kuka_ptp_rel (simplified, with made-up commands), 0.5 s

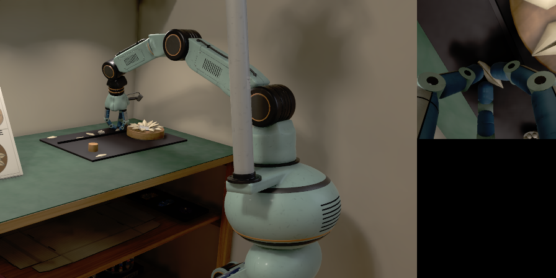R joints 0 53 53 -19 55 -111, 681 -63 25, 17 -26 -95, -48 82 -31, 12, tips 0 -12 147, 13 6 147, -13 6 147. Torso joints 188. Base. Camera -803 1252 518, 60 -76 -25, -77 -63 9

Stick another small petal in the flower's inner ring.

PTP_REL {A1 0.03, A2 -0.08, A3 0.09, A4 0.01, A5 -0.04, A6 -0.03}
GRIP(0.0)
SET_thumb({thumb_x 0.0, thumb_y 2.8, thumb_z -2.0})
SET_index({index_x -3.1, index_y -2.1, index_z -2.2})
SET_middle({middle_x 4.1, middle_y -2.8, middle_z -2.2})
